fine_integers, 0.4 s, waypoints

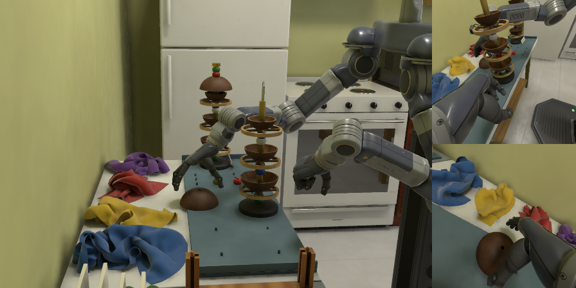R 647 -2 64, -3 20 -98, 100 0 -3, 96, tips 15 -21 117, 21 115 119, 4 115 120, -13 117 116, -28 113 96. L 354 217 140, -29 -31 -91, -72 70 0, 19, tips 15 -23 125, 16 -71 125, 6 -43 74, -10 -40 66, -22 -39 60. Base. Camera 747 1347 601, -11 -95 -28, -99 11 1
64741,-226,6385,-21119,-20955,-1750,9600,1546,-2140,11748,2095,11525,11878,411,11547,11989,-1278,11680,11604,-2817,11283,9615,35363,21726,13981,10582,-25152,2395,1944,1484,-2272,12476,1553,-7122,12546,642,-4309,7378,-973,-4018,6597,-2164,-3886,5956,0,0,0

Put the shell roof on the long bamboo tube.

64567,-490,1918,-20872,-20591,-938,9600,1536,-2161,11736,2095,11556,11861,412,11647,11989,-1281,11677,11609,-2831,11334,9573,35371,21715,13982,10584,-25155,2389,1925,1470,-2282,12475,1548,-7102,12542,626,-4312,7366,-978,-4022,6601,-2146,-3885,5965,2,2,0
